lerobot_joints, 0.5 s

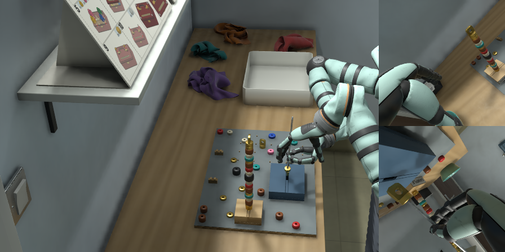R joints 100 56 -89 142 9 -72 23, 495 18 140, 98 19 -3, -19 97 -18, 1, tips 13 32 104, 20 45 105, 5 46 105. L joints 105 96 -34 114 142 -126 92, 473 302 339, 0 0 -100, -100 0 0, 81, tips 13 10 103, 18 -89 104, 3 -90 105. Torso joints 99. Base. Camera 516 1463 1176, 17 -83 -54, -98 -17 -5
{"right_j1.pos": 100.3, "right_j2.pos": 55.8, "right_j3.pos": -88.9, "right_j4.pos": 141.7, "right_j5.pos": 8.7, "right_j6.pos": -71.5, "right_j7.pos": 22.9, "right_grip.pos": 1, "right_thumb_x.pos": 12.7, "right_thumb_y.pos": 31.8, "right_thumb_z.pos": 104.5, "right_index_x.pos": 20.1, "right_index_y.pos": 44.7, "right_index_z.pos": 105.4, "right_middle_x.pos": 4.8, "right_middle_y.pos": 45.8, "right_middle_z.pos": 104.9, "left_j1.pos": 105.5, "left_j2.pos": 96.1, "left_j3.pos": -33.8, "left_j4.pos": 113.8, "left_j5.pos": 141.6, "left_j6.pos": -126.2, "left_j7.pos": 92.0, "left_grip.pos": 100, "left_thumb_x.pos": 12.7, "left_thumb_y.pos": 10.3, "left_thumb_z.pos": 103.3, "left_index_x.pos": 17.8, "left_index_y.pos": -89.0, "left_index_z.pos": 104.3, "left_middle_x.pos": 3.4, "left_middle_y.pos": -89.5, "left_middle_z.pos": 105.2, "t1.pos": 98.5, "forward.pos": 0.0, "left.pos": 0.0, "turn_left.pos": 0.0}

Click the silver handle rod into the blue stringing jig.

{"right_j1.pos": 100.2, "right_j2.pos": 55.9, "right_j3.pos": -88.9, "right_j4.pos": 141.5, "right_j5.pos": 8.5, "right_j6.pos": -71.2, "right_j7.pos": 22.9, "right_grip.pos": 0, "right_thumb_x.pos": 13.8, "right_thumb_y.pos": 40.3, "right_thumb_z.pos": 101.7, "right_index_x.pos": 18.1, "right_index_y.pos": 38.7, "right_index_z.pos": 103.4, "right_middle_x.pos": 5.1, "right_middle_y.pos": 43.0, "right_middle_z.pos": 103.6, "left_j1.pos": 105.5, "left_j2.pos": 96.1, "left_j3.pos": -33.8, "left_j4.pos": 113.8, "left_j5.pos": 141.6, "left_j6.pos": -126.2, "left_j7.pos": 92.0, "left_grip.pos": 100, "left_thumb_x.pos": 12.7, "left_thumb_y.pos": 10.3, "left_thumb_z.pos": 103.3, "left_index_x.pos": 17.8, "left_index_y.pos": -89.0, "left_index_z.pos": 104.3, "left_middle_x.pos": 3.4, "left_middle_y.pos": -89.5, "left_middle_z.pos": 105.2, "t1.pos": 98.5, "forward.pos": 0.0, "left.pos": 0.0, "turn_left.pos": 0.0}
